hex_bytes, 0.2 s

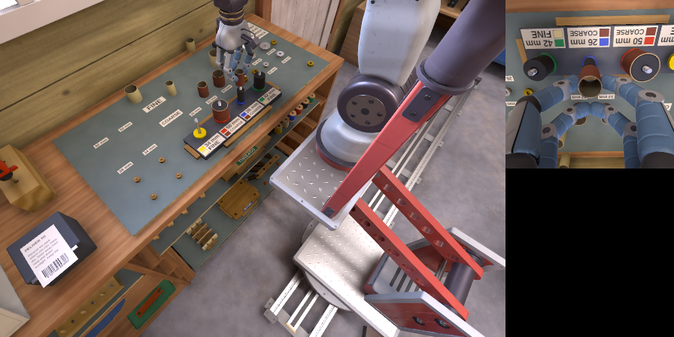R -48 472 605, 0 100 0, -66 0 -75, 22, tips 19 -18 146, 18 20 146, -18 6 142, -18 -6 142. Base. Camera 1444, 1 87 49, 100 -1 0

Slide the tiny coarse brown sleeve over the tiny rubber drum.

8007F382D800800800F1C800800800800800800800800800800800800800800800
